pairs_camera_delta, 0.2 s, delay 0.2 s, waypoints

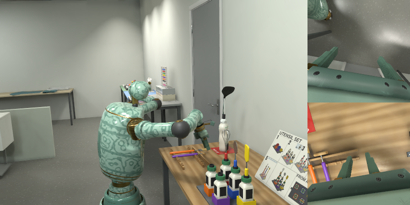R 327 274 1716, 37 90 21, 18 15 -97, 36. L -166 132 2549, 4 99 17, -18 -16 97, 110. Base. Camera 1502, -5 -99 -16

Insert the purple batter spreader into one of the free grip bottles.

R: position x=-19 y=+7 z=+76 rotation rx=-2.7 ry=-2.6 rz=+17.0 | L: position x=-1 y=+1 z=+0 rotation rx=-0.1 ry=+0.0 rz=-0.2 | base forward=+0 left=+0 turn_left=+0.0
